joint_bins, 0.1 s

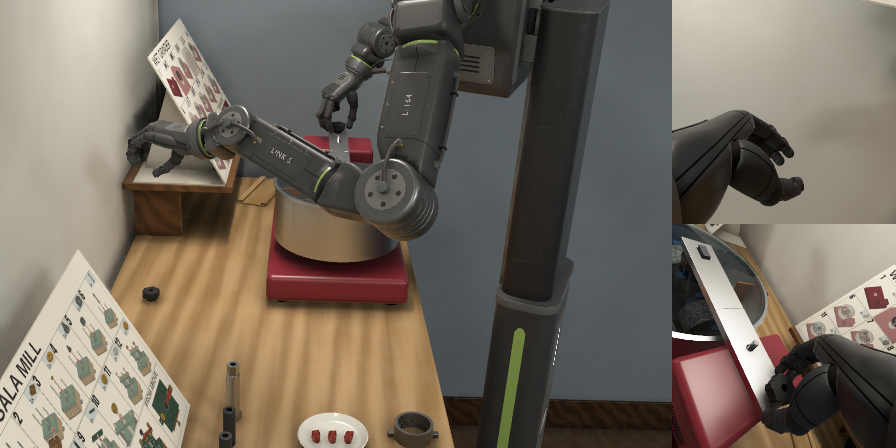R joints 52 76 -85 125 61 -34 2, 379 -224 247, -2 -3 -100, 62 79 -3, 37, tips 11 15 104, 21 64 105, 6 64 105, -8 34 51, -18 33 47. L joints -14 39 -1 121 3 -34 36, 501 309 304, 58 0 -82, -82 0 -58, 22, tips 12 -22 104, 18 -57 106, 3 -57 106, -11 -58 102, -23 -59 92. Torso joints 924. Base. Camera -276 1420 795, 34 -85 -40, -92 -39 5

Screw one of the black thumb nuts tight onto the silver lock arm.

131 120 131 115 161 105 69 116 128 128 128 128 128 128 128 128 128 128 128 128 128 128 129 128 128 128 128 128 128 128 71 128 128 128 128 128 128 128 128 128 128 128 128 128 128 128 128 128 128 128
